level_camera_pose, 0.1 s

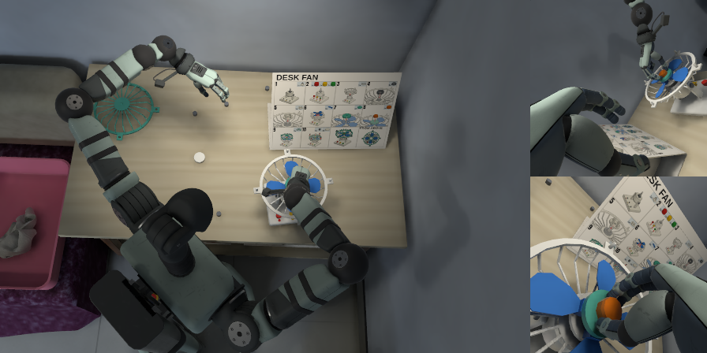R 164 1400 529, 0 100 2, 28 -2 96, 21, tips 13 22 104, 20 56 105, 6 57 105, -8 35 48. L -84 1267 753, 36 92 -15, -84 39 38, 53, tips 12 -6 104, 20 -72 105, 5 -72 105, -8 -34 55. Base. Camera 1580, 5 93 37, 100 -5 0
R541850382500600502528498596021t500500500i500500500m500500500r500500500 L479817438536592485416539538053t500500500i500500500m500500500r500500500 B500500500

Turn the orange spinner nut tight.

R541850382502600502565497576007t501509497i500495498m499496498r500501500 Lr500500501
